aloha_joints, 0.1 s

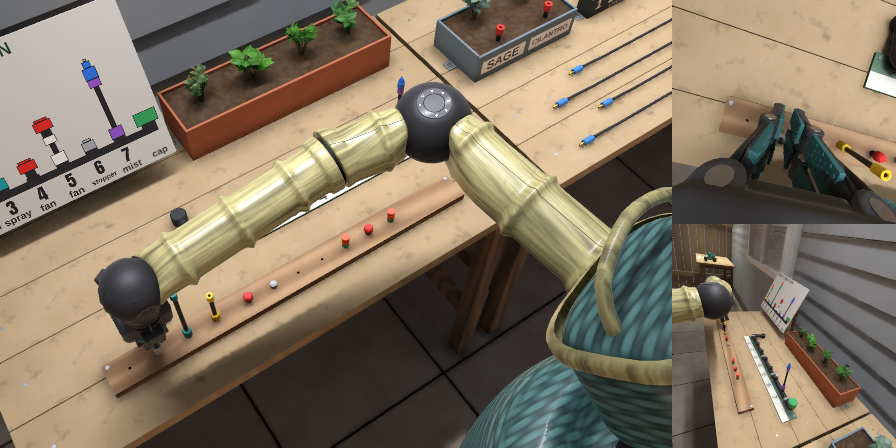R joints 98 -11 81 88 83 80 -88, 606 396 78, 26 3 -97, 13 -99 0, 11. Torso joints 566. Camera -13 351 1159, 51 -25 -82, -44 -90 0
[1.710, -0.192, 1.418, 1.528, 1.450, 1.404, -1.528, 0.10, 0.566]

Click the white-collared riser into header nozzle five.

[1.724, -0.191, 1.432, 1.518, 1.466, 1.414, -1.542, 0.00, 0.566]
